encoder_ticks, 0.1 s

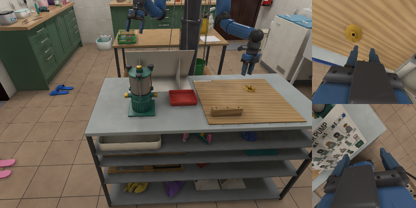R joints 7 -6 133 0 -102 0, 448 -261 328, 43 -5 -90, -11 -99 0, 94. L joints 41 7 85 2 -87 -2, 396 484 124, 8 2 -100, 63 -78 3, 36. Torso joints 845. Base. Camera 1604 346 682, -75 -30 -59, -36 93 -1
2131,1981,3567,2054,890,2043,94,2520,2123,3018,2072,1053,2022,36,845,0,0,2048

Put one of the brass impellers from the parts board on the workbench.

2130,1981,3567,2053,890,2043,94,2557,2192,2868,2053,1099,2041,36,845,0,0,2048
